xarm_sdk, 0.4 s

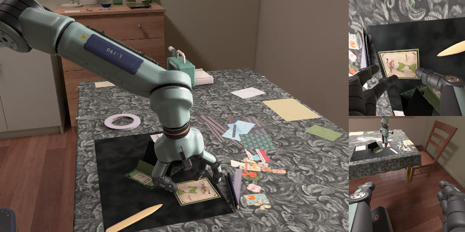R 474 16 237, 38 66 -65, 86 -50 -1, 152, tips 0 -92 177, 15 90 178, -15 90 178. L 562 730 27, -18 20 -96, -14 -97 -18, 65, tips 0 32 173, 15 -78 176, -15 -33 176. Camera 1233 421 549, -84 35 -41, 39 92 -1
right.set_servo_cartesian([473.7, 16.4, 237.2, -179.2, -49.6, 59.2])
right.set_gripper_position(850)
right.move_thumb(0.0, -91.8, 176.7)
right.move_index(15.2, 90.1, 178.2)
right.move_middle(-15.2, 90.1, 178.2)
left.set_servo_cartesian([561.6, 729.6, 27.4, -169.6, 11.9, -5.9])
left.set_gripper_position(363)
left.move_thumb(0.0, 31.9, 173.3)
left.move_index(15.2, -78.0, 176.4)
left.move_middle(-15.2, -33.4, 176.1)

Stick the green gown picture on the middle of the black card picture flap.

right.set_servo_cartesian([473.6, 16.8, 237.4, -179.2, -49.6, 59.3])
left.set_servo_cartesian([565.8, 727.4, 26.5, -163.1, 20.5, -2.1])
left.set_gripper_position(358)
left.move_thumb(0.0, 28.1, 172.7)
left.move_index(15.2, -86.8, 176.4)
left.move_middle(-15.2, -30.9, 176.2)
